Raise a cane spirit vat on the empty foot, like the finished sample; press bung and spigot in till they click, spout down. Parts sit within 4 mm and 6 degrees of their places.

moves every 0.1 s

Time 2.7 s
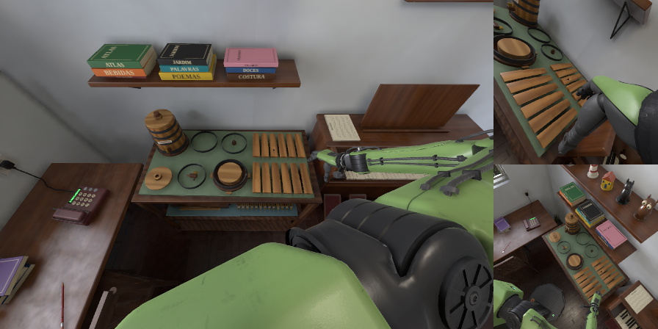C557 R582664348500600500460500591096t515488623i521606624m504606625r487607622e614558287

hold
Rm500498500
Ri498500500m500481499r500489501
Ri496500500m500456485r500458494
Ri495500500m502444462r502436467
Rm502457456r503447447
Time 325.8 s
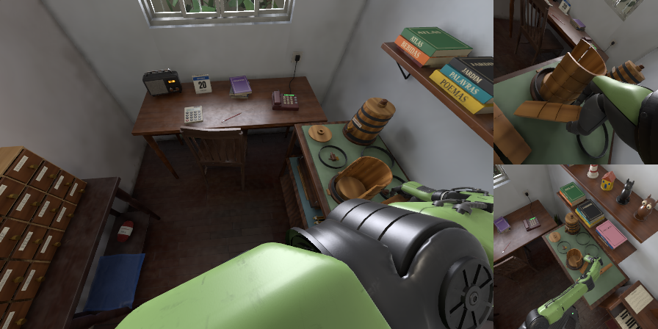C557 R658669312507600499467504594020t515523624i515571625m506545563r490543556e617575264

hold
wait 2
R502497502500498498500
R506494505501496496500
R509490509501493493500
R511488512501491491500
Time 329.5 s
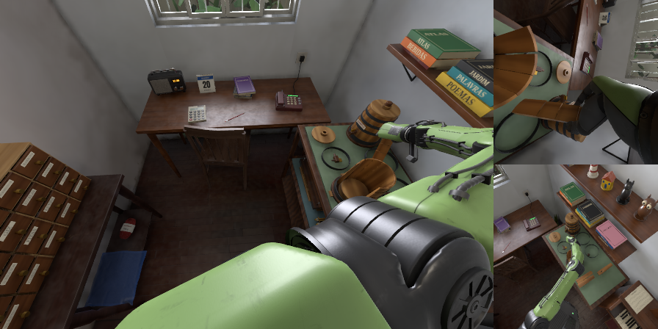C557 R657640373564567537434523572020t515523624i515571625m506545563r490543556e615559286

R497499502 B500500550
B500500555
R498499501 B500500550
B500500537
B500500518
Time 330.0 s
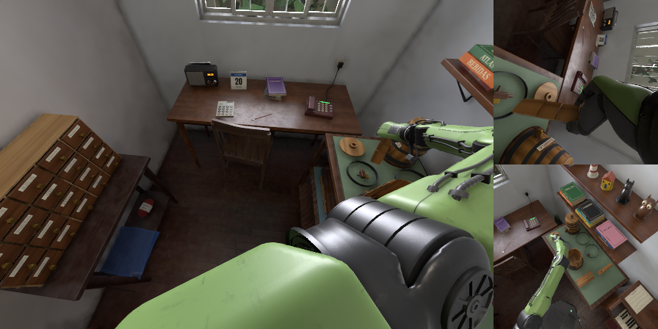C557 R657640373564567537434524572020t515523624i515571625m506545563r490543556e615558286

R502500497
hold
R501500499
hold
hold
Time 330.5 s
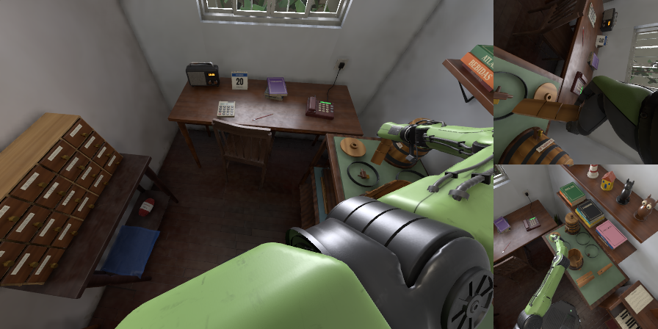C557 R657640373564567537434523572020t515523624i515571625m506545563r490543556e614558287

R497499503501503500500
R494500505503506501500
R490501506504508502500
R488502506505511503500
R486504504506514504500
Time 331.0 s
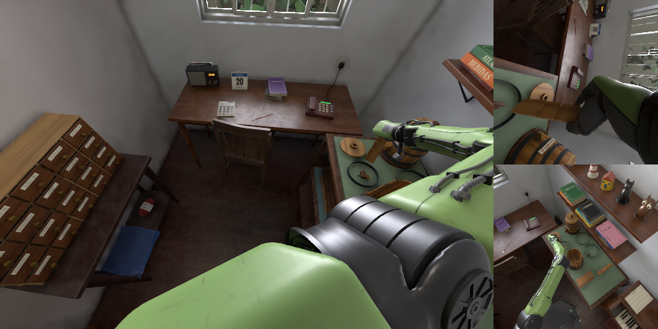C557 R652641375567567532445516582020t515523624i515571625m506545563r490543556e614559287

R485507500507515505500
R485509497507515505500
R486510493506515505500
R487511491505515504500
R488511488505516504500
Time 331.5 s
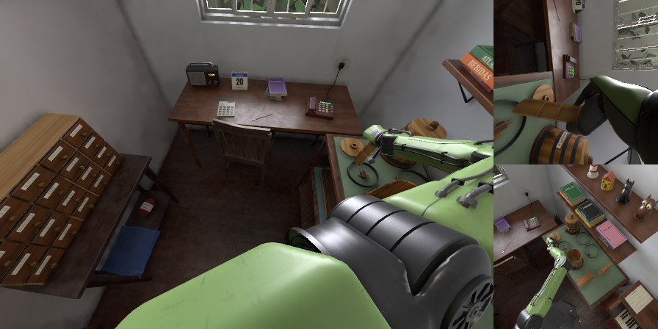C557 R645647372569570520471501596020t515523624i515571625m506545563r490543556e615564284

R489510486505516503500
R491510483505516502500
R491510480504517502500
R491510477504517501500
R492509474503517499500
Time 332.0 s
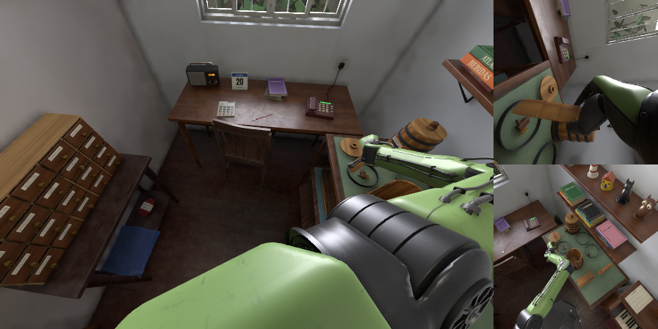C557 R640652360570572503503492600020t515523624i515571625m506545563r490543556e615571279

R492508472501517498500
R492507469500517497500
R492506467499517496500
R491504465497516495500
R491502465495515494500
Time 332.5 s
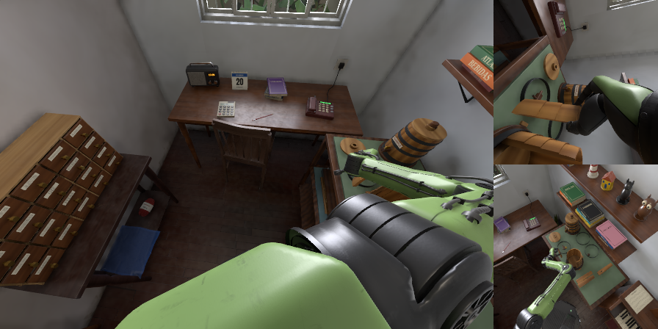C557 R636655342572566480533493594020t515523624i515571625m506545563r490543556e614579273

R492500466495514494500
R492499468494513494500
R495499473494510495500
R499499478495507496500
R505500484497505496500
